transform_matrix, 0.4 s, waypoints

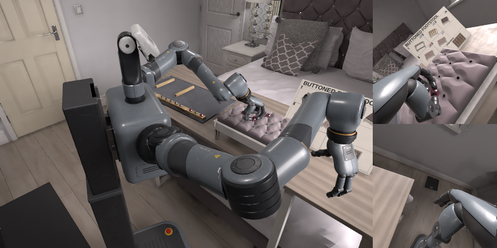R 515 -395 242, 1 45 -89, 0 -89 -45, 96, tips 17 -13 122, 29 102 125, 6 107 124, -18 107 121. L 555 14 169, 0 1 -100, -100 -8 0, 6, tips 17 -30 107, 25 -61 109, 6 -45 64, -13 -42 57. Base. Camera -55 -713 767, 31 77 -56, 92 -38 -2
right matrix: 1.000 -0.004 0.015 0.515 -0.010 -0.894 0.448 -0.395 0.011 -0.448 -0.894 0.242; gripper: 0.096; thumb: 0.017 -0.013 0.122; index: 0.029 0.102 0.125; middle: 0.006 0.107 0.124; ring: -0.018 0.107 0.121
left matrix: 0.078 -0.997 0.003 0.555 -0.997 -0.078 0.006 0.014 -0.005 -0.004 -1.000 0.169; gripper: 0.006; thumb: 0.017 -0.030 0.107; index: 0.025 -0.061 0.109; middle: 0.006 -0.045 0.064; ring: -0.013 -0.042 0.057
base: 0.000 0.000 0.000

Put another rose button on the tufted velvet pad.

right matrix: 1.000 -0.004 0.015 0.514 -0.010 -0.894 0.448 -0.393 0.012 -0.448 -0.894 0.243; index: 0.029 0.105 0.123
left matrix: 0.080 -0.997 0.007 0.557 -0.997 -0.080 0.002 0.014 -0.001 -0.007 -1.000 0.163; gripper: 0.000; thumb: 0.019 -0.036 0.105; index: 0.024 -0.054 0.105; ring: -0.013 -0.041 0.057
